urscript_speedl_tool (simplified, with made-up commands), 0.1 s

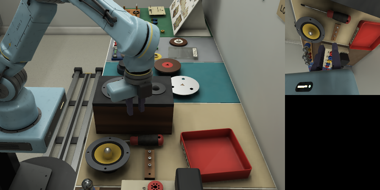R -11 467 573, 1 100 -1, 90 0 43, 20. Base. Camera 641, 0 60 80, 100 1 0

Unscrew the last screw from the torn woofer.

speedl(in_tool([0.129, -0.044, -0.002, 0.00, -0.01, 1.87]), a=5)
rq_move(182)
set_base([0.000, 0.000, 0.00])
